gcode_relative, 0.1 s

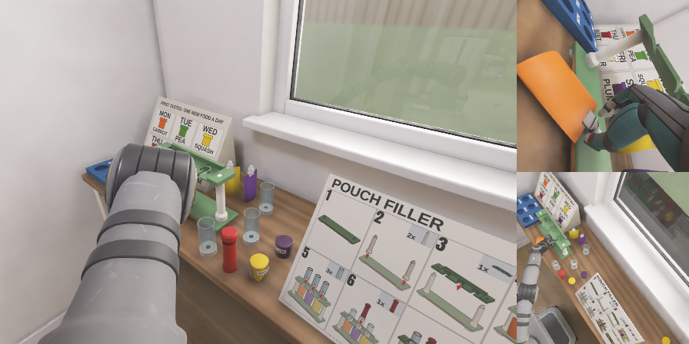R 489 511 42, 37 -3 -93, 59 78 22, 20, tips 13 17 104, 13 61 105, 5 37 62. Base. Camera 109 -46 532, 69 51 -51, 61 -79 4

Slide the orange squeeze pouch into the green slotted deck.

G91 G1 X0.9 Y-0.3 Z-1.4
